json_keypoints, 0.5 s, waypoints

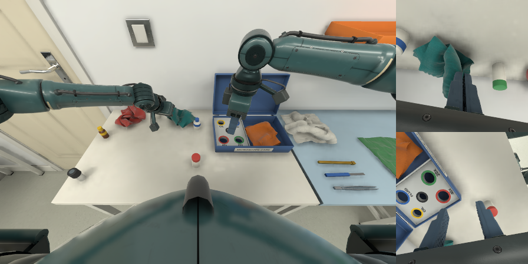R 407 -110 192, -1 2 -100, -94 35 1, 44. L 580 140 89, 57 -13 -81, 23 97 0, 2. Base. Head 0 48. Camera 108 0 489, 67 0 -74, 0 -100 0
{"right": {"points": [407.8, -112.4, 312.0, 437.0, -121.4, 191.6, 376.9, -99.3, 192.4]}, "left": {"points": [511.9, 156.0, 186.9, 582.3, 150.6, 89.2, 577.3, 129.4, 89.2]}, "base": [0.0, 0.0, 0.000], "head": [0.000, 0.838]}

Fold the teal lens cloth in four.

{"right": {"points": [407.9, -112.4, 312.1, 437.0, -121.6, 191.8, 376.9, -99.3, 192.6]}, "left": {"points": [504.2, 154.6, 263.4, 565.3, 149.1, 159.7, 557.3, 130.0, 158.1]}, "base": [-0.1, 0.2, 0.001], "head": [-0.002, 0.836]}
